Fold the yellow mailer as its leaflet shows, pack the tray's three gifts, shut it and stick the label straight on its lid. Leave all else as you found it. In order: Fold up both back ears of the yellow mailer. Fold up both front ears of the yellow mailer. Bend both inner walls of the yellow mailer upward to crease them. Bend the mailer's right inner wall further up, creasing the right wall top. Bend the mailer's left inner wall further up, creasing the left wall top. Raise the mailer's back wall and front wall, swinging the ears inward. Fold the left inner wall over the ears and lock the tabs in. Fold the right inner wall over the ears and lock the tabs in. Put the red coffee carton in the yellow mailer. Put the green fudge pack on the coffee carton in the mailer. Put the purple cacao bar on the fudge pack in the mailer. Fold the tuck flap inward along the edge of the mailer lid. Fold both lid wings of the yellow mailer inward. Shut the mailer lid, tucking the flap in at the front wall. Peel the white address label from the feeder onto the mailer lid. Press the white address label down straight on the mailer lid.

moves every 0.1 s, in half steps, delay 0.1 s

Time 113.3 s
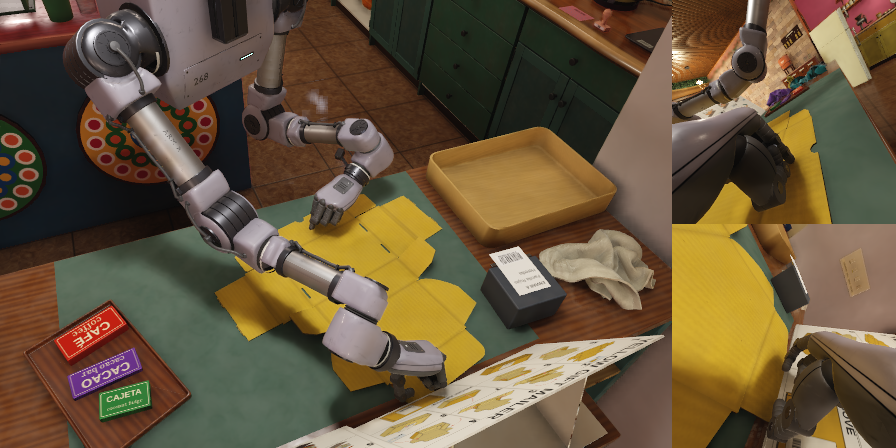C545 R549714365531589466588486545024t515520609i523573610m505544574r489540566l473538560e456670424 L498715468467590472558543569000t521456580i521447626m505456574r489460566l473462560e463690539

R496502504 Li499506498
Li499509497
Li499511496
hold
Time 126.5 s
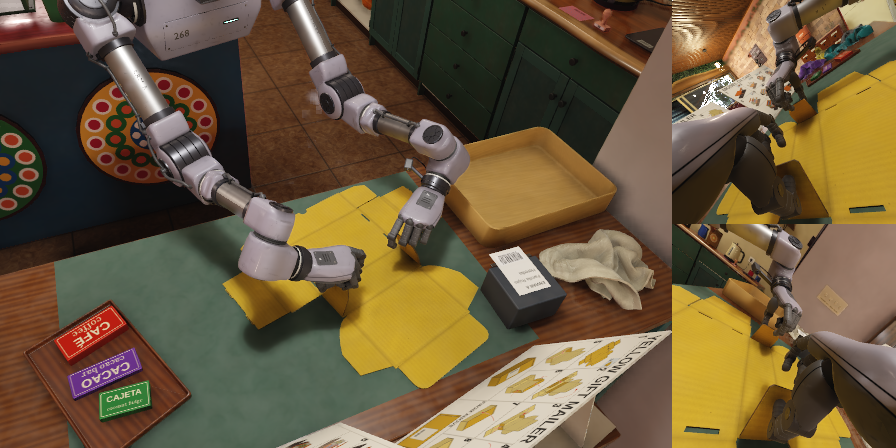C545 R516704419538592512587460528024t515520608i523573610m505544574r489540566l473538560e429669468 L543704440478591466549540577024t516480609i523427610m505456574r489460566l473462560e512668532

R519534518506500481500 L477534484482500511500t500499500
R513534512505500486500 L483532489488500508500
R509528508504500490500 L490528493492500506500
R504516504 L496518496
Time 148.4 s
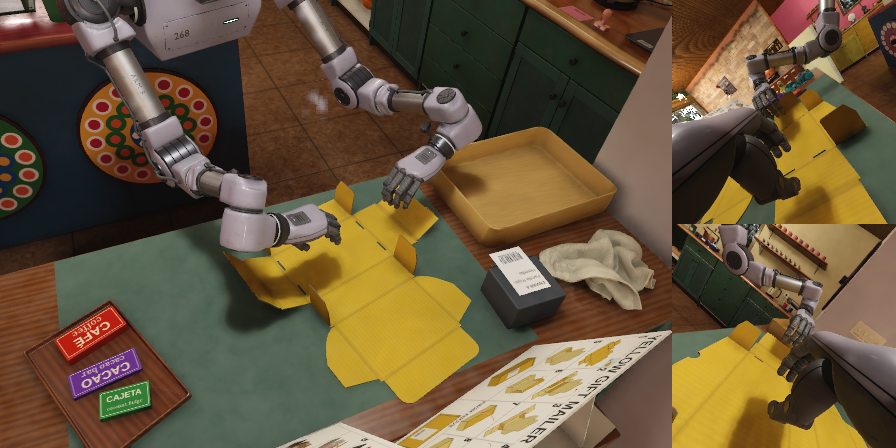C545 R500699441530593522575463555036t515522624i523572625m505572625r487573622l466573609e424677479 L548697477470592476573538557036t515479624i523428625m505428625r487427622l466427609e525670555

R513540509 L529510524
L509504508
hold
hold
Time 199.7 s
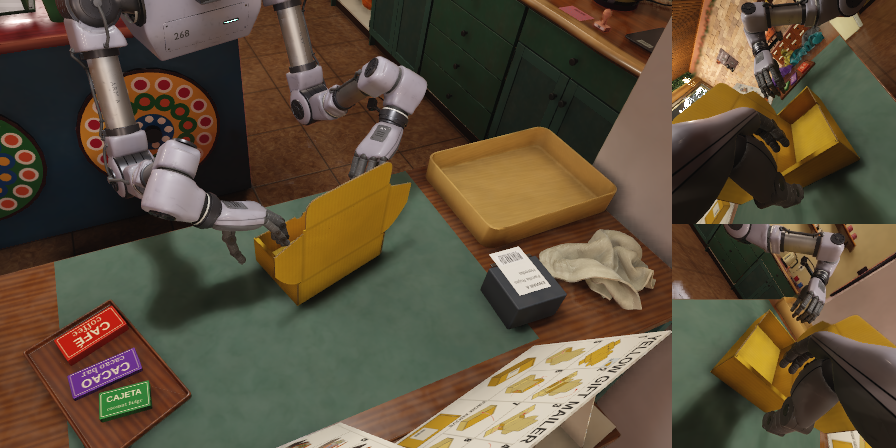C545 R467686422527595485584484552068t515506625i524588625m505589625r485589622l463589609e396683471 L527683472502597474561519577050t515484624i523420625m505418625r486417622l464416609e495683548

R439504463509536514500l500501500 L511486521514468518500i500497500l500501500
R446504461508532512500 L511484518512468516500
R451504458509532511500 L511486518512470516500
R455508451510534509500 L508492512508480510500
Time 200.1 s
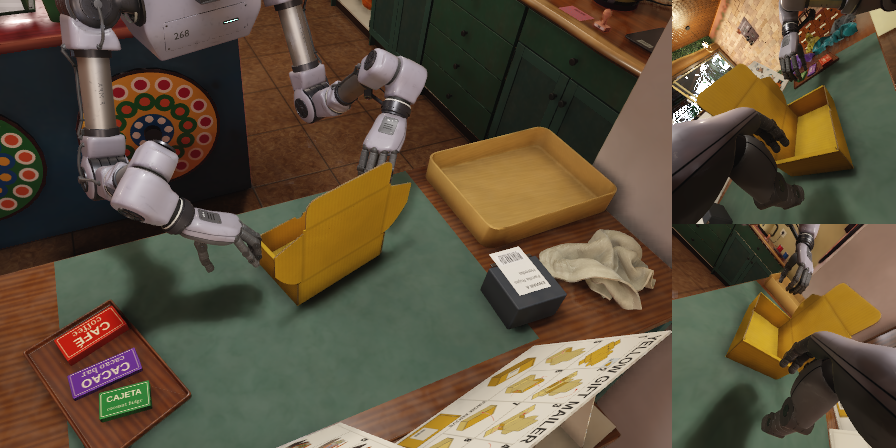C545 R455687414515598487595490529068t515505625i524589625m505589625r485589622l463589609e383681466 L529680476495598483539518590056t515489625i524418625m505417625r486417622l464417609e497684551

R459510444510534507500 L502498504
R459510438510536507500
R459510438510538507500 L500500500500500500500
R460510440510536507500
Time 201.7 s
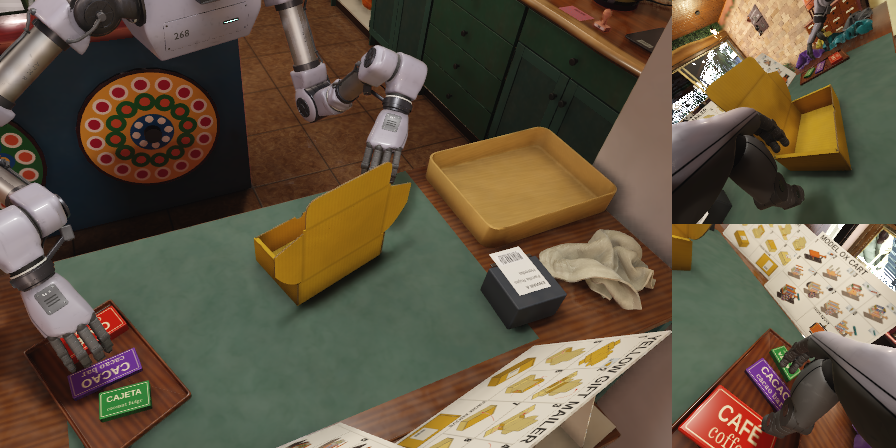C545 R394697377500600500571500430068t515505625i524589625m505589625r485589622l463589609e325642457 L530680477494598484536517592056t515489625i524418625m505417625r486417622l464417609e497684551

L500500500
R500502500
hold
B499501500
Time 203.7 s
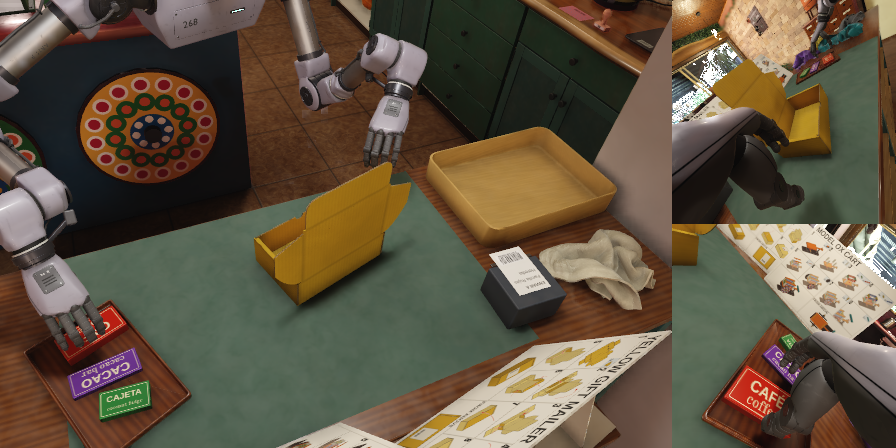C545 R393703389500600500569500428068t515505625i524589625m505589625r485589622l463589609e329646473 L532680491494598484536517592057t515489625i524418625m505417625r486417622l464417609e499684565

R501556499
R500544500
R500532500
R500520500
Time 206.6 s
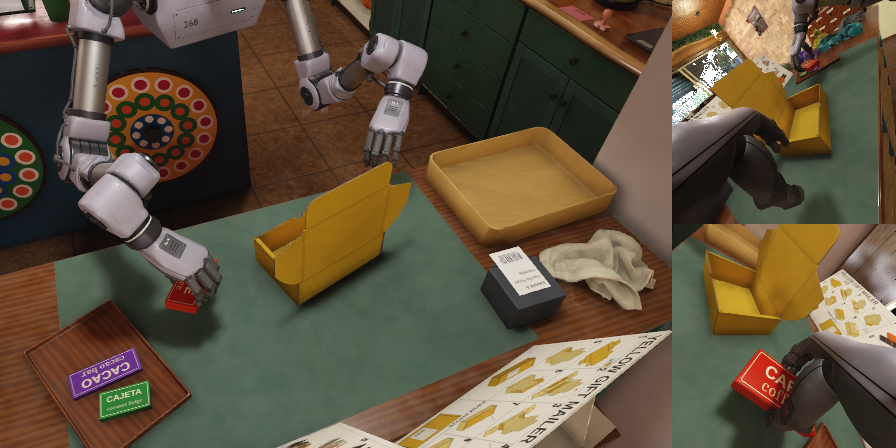C545 R444691408500600499599500490053t516511624i523579626m505579625r486579622l466577609e379674470 L532680491494599484536517592057t515489625i524418625m505417625r486417622l464417609e499684565

R555492547501462501500
R558492550503460500500
R562492551501462499500
R567494551500466500500
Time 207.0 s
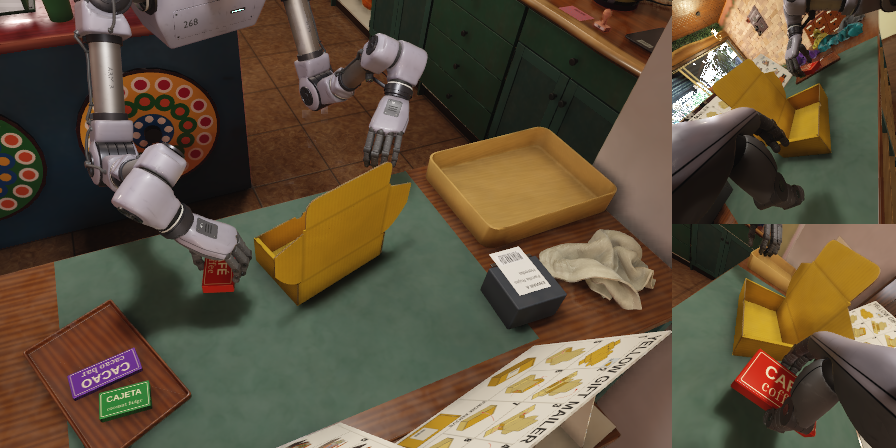C545 R458689419500600500598500521053t516511624i523579626m505579625r486579622l466577609e394676472 L532680491494599484536517592057t515489625i524418625m505417625r486417622l464417609e499684565

R578498554500472500500
R589502560500478500500
R595502562500480500500
R595506562501480501500
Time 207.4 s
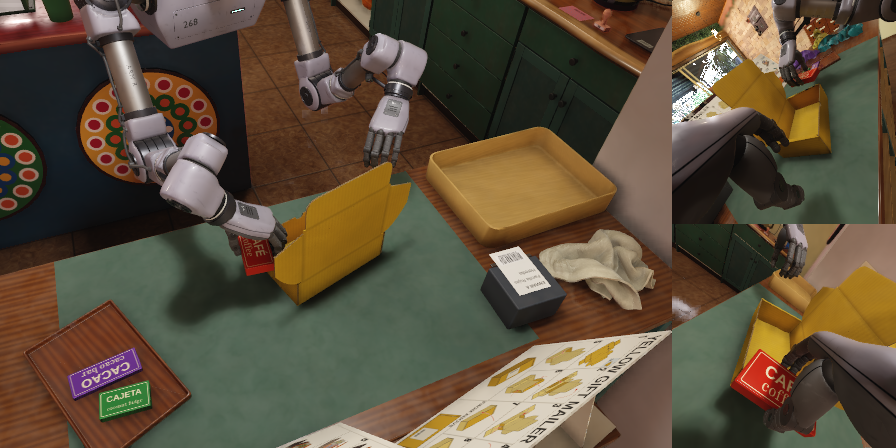C545 R473690430500600500594500535053t516511624i523579626m505579625r486579622l466577609e415676481 L532680491494599484536517592057t515489625i524418625m505417625r486417622l464417609e499684565

R597514551500486500500
R594528540500494500500
R575558525500498500500
R549582512
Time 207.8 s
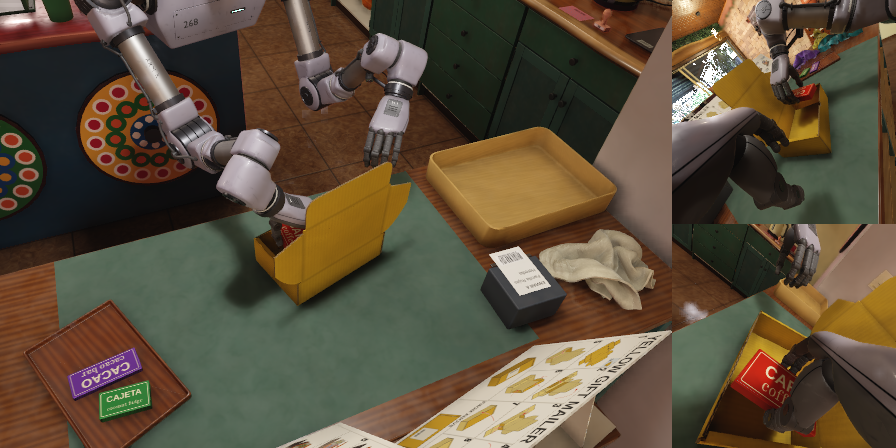C545 R493699439499600500591500542053t516511624i523579626m505579625r486579622l466577609e432673490 L532680491494599484536517592057t515489625i524418625m505417625r486417622l464417609e499684565

R521580503t500522497l499498500
R508564500
R503552500
R499538499
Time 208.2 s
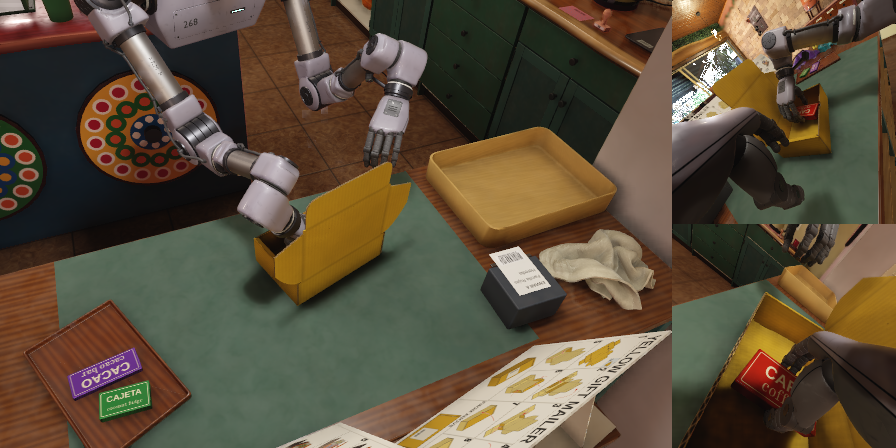C545 R495711440499600500591500541053t515511624i523579626m505579625r486579622l466577609e431674492 L532680491494599484536517592057t515489625i524418625m505417625r486417622l464417609e499684565

R499522499
hold
hold
hold
Rt500516498i500492499m500495499r500498500l499498500
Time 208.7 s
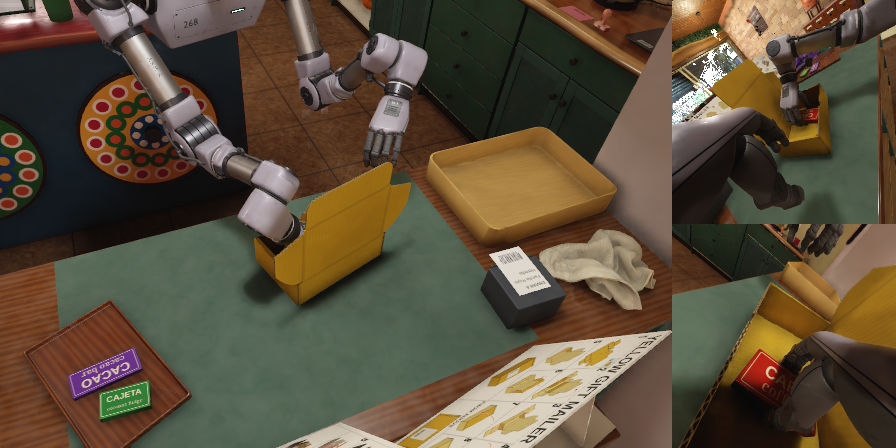C545 R495713439500600500591500541054t515510624i523579626m505579625r486579622l466576609e431674492 L532680491494598484536517592057t515489625i524418625m505417625r486417622l464417609e499684565

Rt500506500i500497500m500498500r500499500l500499500
R500500500t500499500i500501500m500501500r500501500l500501500
hold
Ri500501500m500501500r500501500l500501500
Rt500500499i500501500m500501500r500501500l500502500
Rt500498500i500503500m500503500r500503500l499503500
Rt500495500i501506500m500506500r499507500l499507500
Rt500497500l499506501
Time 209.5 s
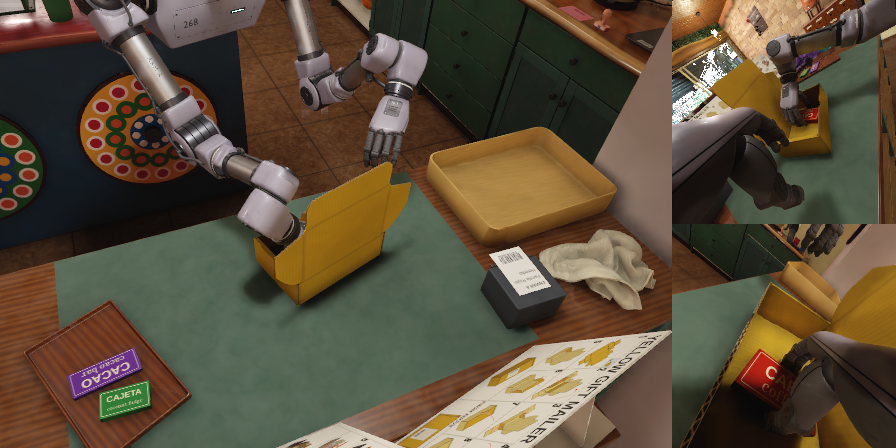C545 R495714439500600500591500541063t515506624i524584626m505583625r486583622l465582609e431674492 L532680491494598484536517592057t515489625i524418625m505417625r486417622l464417609e499684565

Rt499500500l499503501
Rt500502500l500501500
Rl500502500
hold
hold
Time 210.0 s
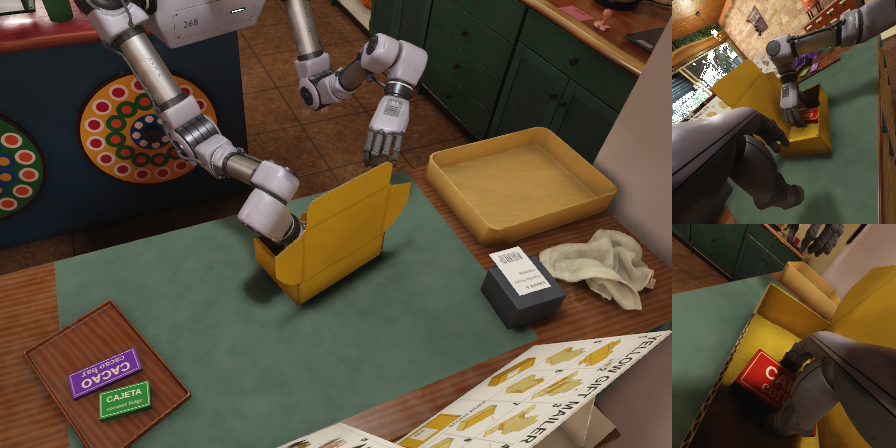C545 R495714439500600500591500541065t515507624i524587626m505586625r486587622l464587610e431674492 L532680491494598484536517592057t515489625i524418625m505417625r486417622l464417609e499684565

R500494500
R499456501
R496416502
R487398499
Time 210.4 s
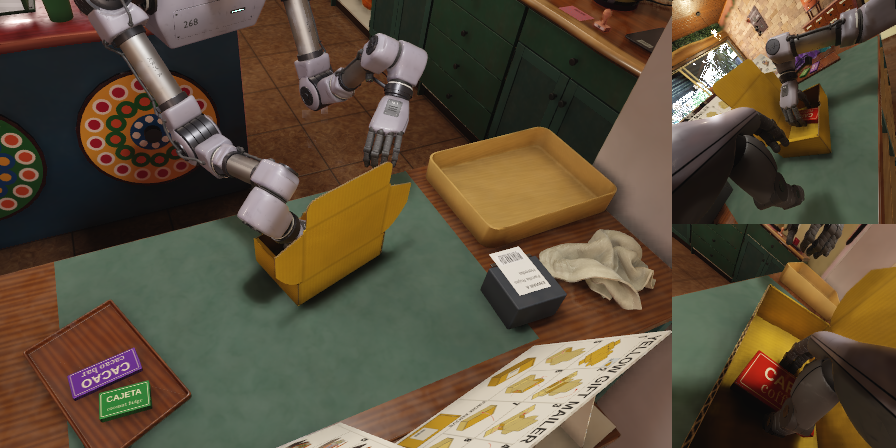C545 R495705440500600500591500541065t515507624i524587626m505586625r486587622l464587610e432673492 L532680491494598484536517592057t515489625i524418625m505417625r486417622l464417609e499684565

R473406494
R443430486
R417454476501504501500
R406482460501512501500
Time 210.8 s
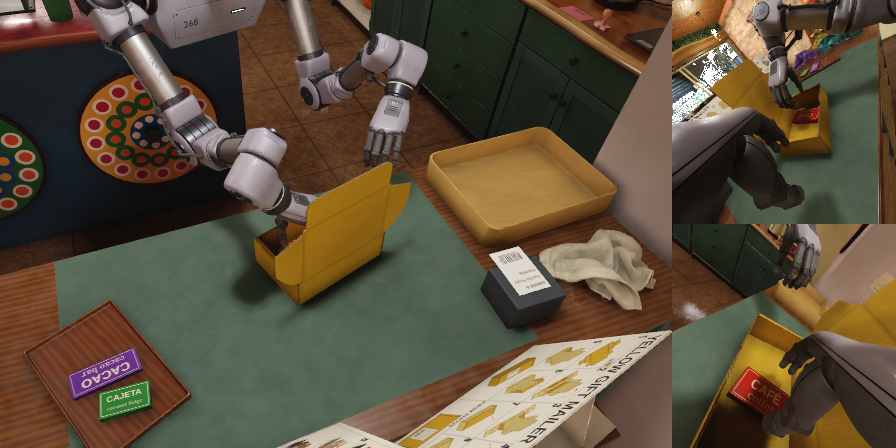C545 R487690438500600499591500541065t515507624i524587626m505587625r486587622l463587610e427674487 L532680491494598484536517592057t515489625i524418625m505417625r486417622l464417609e500684565

R407496448501520501500
R409500439500526500500
R415500439500526500500
R421502441500528500500
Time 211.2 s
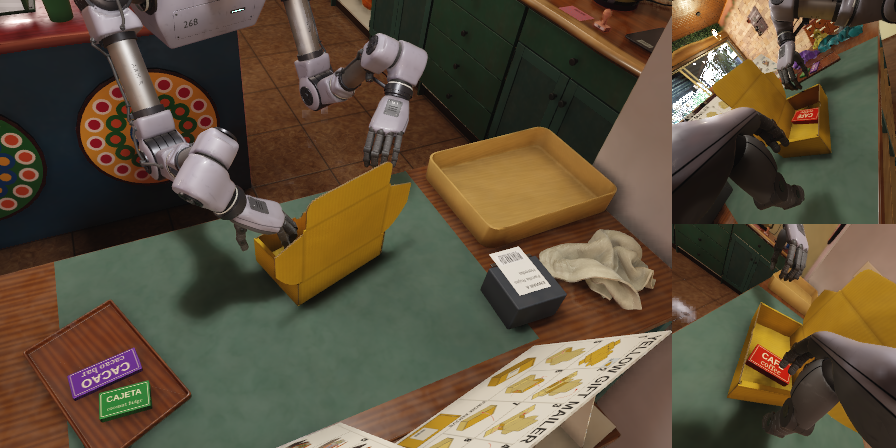C545 R468689427500600499596500527065t515507624i524587626m505587625r486587622l464587610e407677477 L532680491494598484536517592057t515489625i524418625m505417625r486417622l464417609e500684565

R432502444500530500500
R449504446500534500500
R467506451500534500500
R472508450500538500500
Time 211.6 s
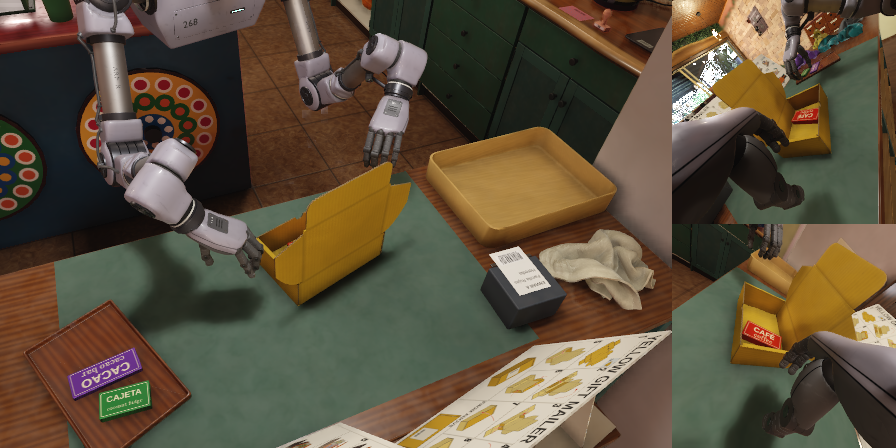C545 R455689415500600500600500505065t515507624i524587626m505587625r486587622l464587610e392676472 L532680491494598484536517592057t515489625i524418625m505417625r486417622l464417609e500684565

R475506450500538500500
R474506452500538500500
R474506452499538499500
R472508450497538500500
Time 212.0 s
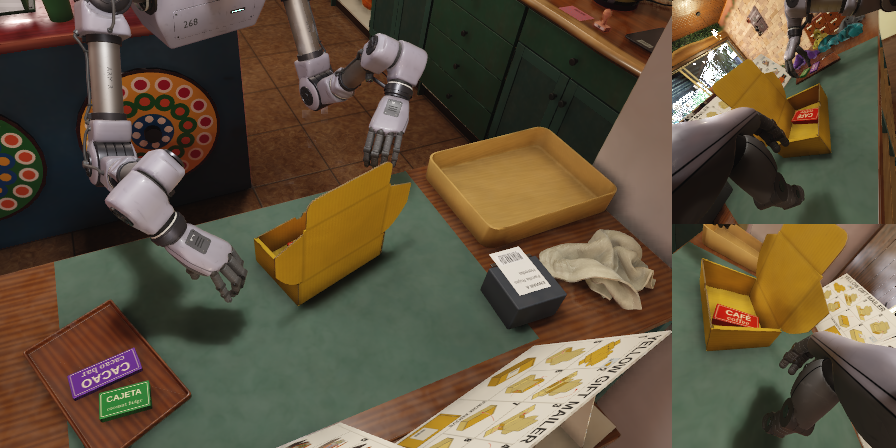C545 R450691405500600501597500477065t515507624i524587626m505587625r486587622l464587610e387675470 L532680491494598484536517592057t515489625i524418625m505417625r486417622l464417609e499684565

R472506450499536501500
R469506448500536500500
R465506444500538500500
R459510441499538501500
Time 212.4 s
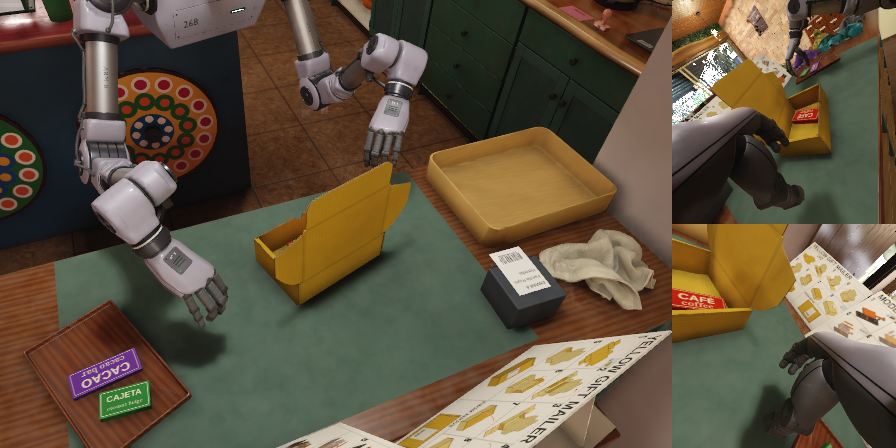C545 R444692394500600501588500452065t515507624i524587626m505587625r486587622l464587610e384673468 L532680491494598484536517592057t515489625i524418625m505417625r486417622l464417609e499684565

R455510437497538500500
R453510436499538499500
R452510434500538500500
R456510436499538501500
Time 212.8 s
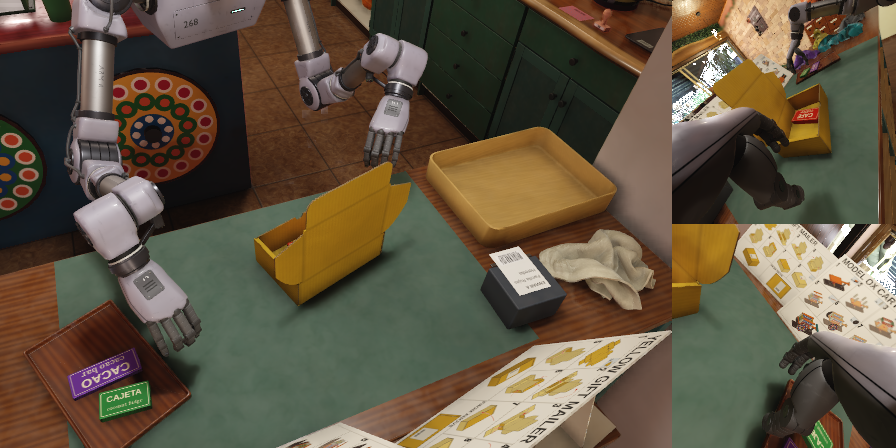C545 R434694381500600501571500430065t515507624i524587626m505587625r486587622l464587610e382670465 L532680491494598484536517592057t515489625i524418625m505417625r486417622l464417609e499684565

R454510434499538501500
R453510436499538501500
R452508434499538501500
R453508436499536501500
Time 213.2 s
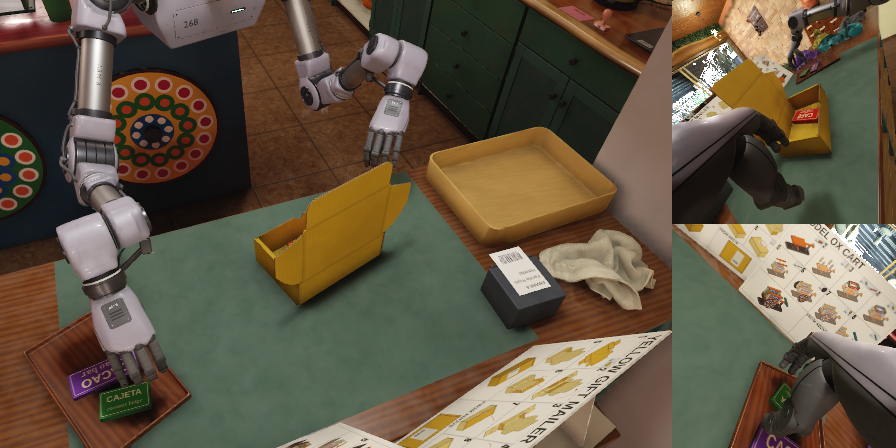C545 R424696367500600501550501413065t515507624i524587626m505587625r486587622l464587610e383667460 L532680491494598484536517592057t515489625i524418625m505417625r486417622l464417609e499684565

R458510440499534501500
R474506463497522500500
hold
R500502500500502500500
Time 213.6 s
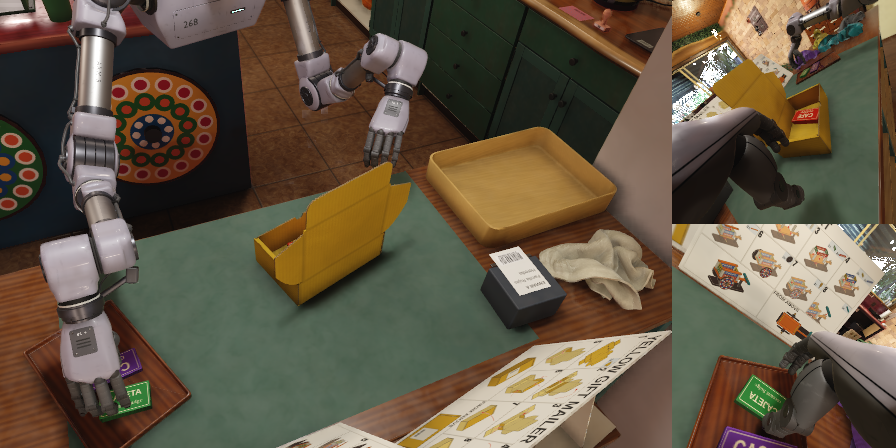C545 R417697357500600500532500405065t515507624i524587626m505587625r486587622l464587610e386663457 L532680491494598484536517592057t515489625i524418625m505417625r486417622l464417609e499684565

hold
hold
R514528499
R524554497499498501500
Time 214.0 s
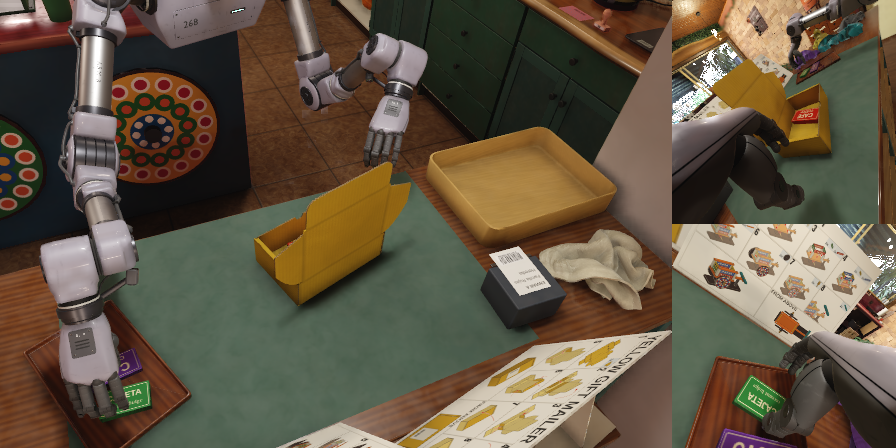C545 R417698357500600500531500405065t515507624i524587626m505587625r486587622l464587610e387663457 L532680491494598484536517592057t515489625i524418625m505417625r486417622l464417609e499684565

R521564500
R508554500
R497542500
R497530500
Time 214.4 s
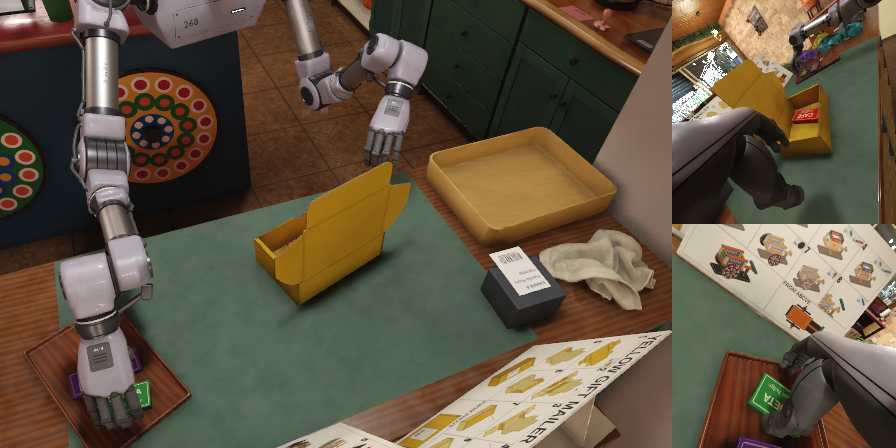C545 R421710357499600500532500405065t515507624i524587626m505587625r486587622l464587610e391664458 L532680491494598484536517592057t515489625i524418625m505417625r486417622l464417609e499684565

R500516500
hold
hold
hold
R499500501t500504500i500497500m500496500r500496500l500498500
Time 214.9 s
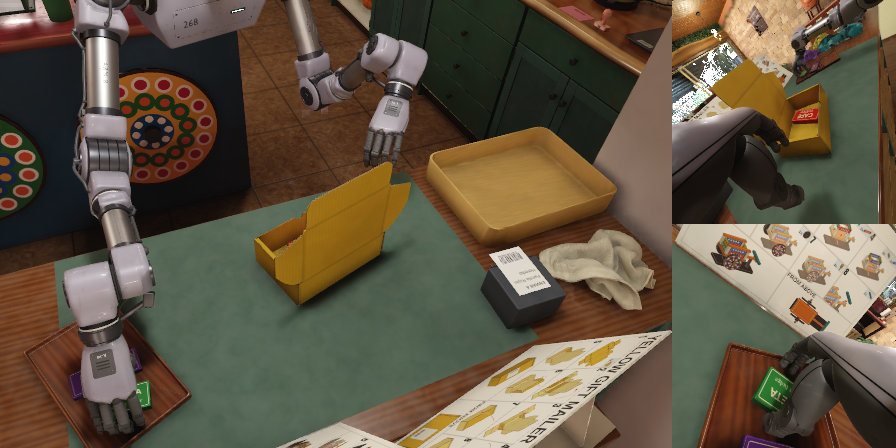C545 R420713357499600500532500405065t515507624i524587626m505587625r486587622l464587610e392665458 L532680491494598484536517592057t515489625i524418625m505417625r486417622l464417609e499684565

R499500504t500506500i500496500m500495500r500495500l501496500
R499500504i500496500m500495500r500495500
R499500504t500505500i500496500m500495500r500495500l501497499
Rt500504500i500495500m500495500r500495500l501497500
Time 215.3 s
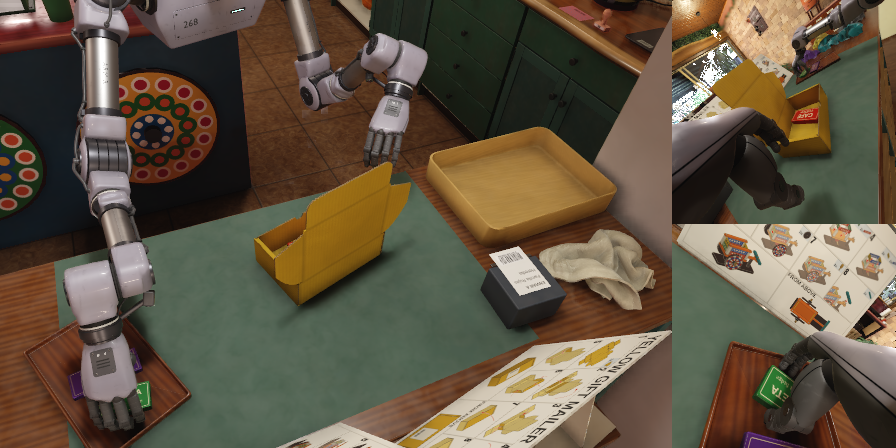C545 R420713358499600500532500405054t515513624i524582626m505581626r486581622l465582610e391665459 L532680491494598484536517592057t515489625i524418625m505417625r486417622l464417609e499684565

Rt500504500i500495500m500495500r500495500l501496500
Rt500504500i500495500m500495500r500495500l501495500
Rt500499500i500495500m500499500r500495500
Rt500501500i500499500m500499500r500495500l501496500
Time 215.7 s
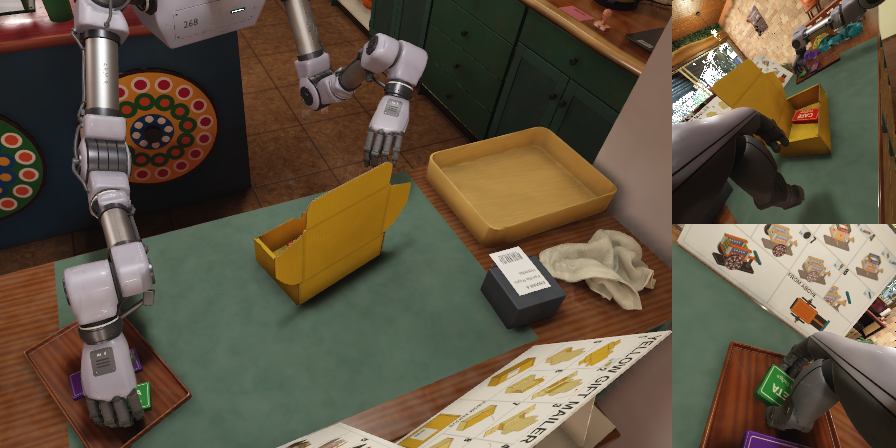C545 R420713358499600500532500405048t515513624i523576626m505576626r487574622l466576609e391666459 L532680491494598484536517592057t515489625i524418625m505417625r486417622l464417609e499684565

R500496500t500509499i500497499m500498499r500499500l501495500
R500478500t501519498i500494499m500496499r500499500
R503456506500498500500t501522496i499491498m500495498r500498499
R517442526500486500500r500497499
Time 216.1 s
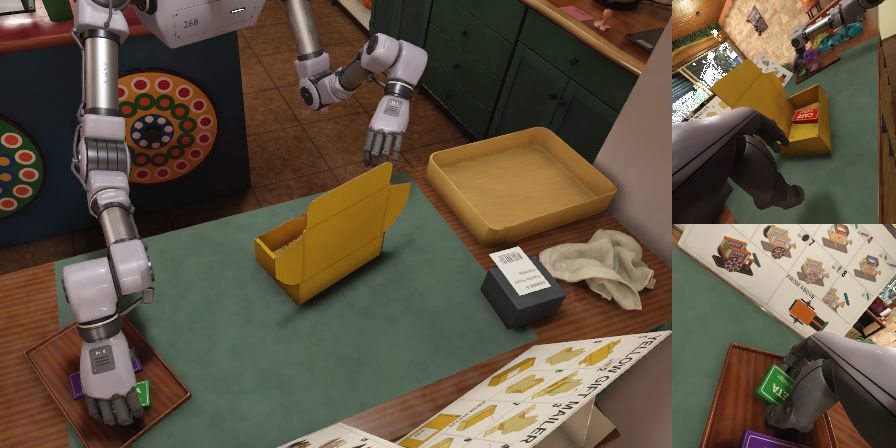C545 R420709358500600500532500405044t515517624i523576625m505576625r487575622l467572609e390665459 L532680491494598484536517592057t515489625i524418625m505417625r486417622l464417609e499684565

R532444551500470500500t501520496i499488498m500492498l500498500
R540456566500462500500
R543470566501462499500
R543478563501462499500m500493499
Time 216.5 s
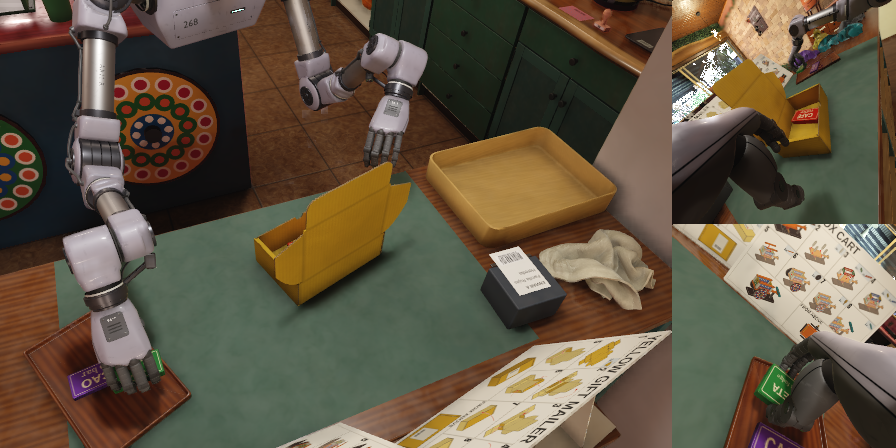C545 R428699370500600499553499415043t515517624i523576625m505575625r487575622l467570609e384669463 L532680491494599484536517592057t515489625i524418625m505417625r486417622l464417609e499684565

R543480563503462500500
R544480564501460501500
R543482563500460500500
R543482563501462499500
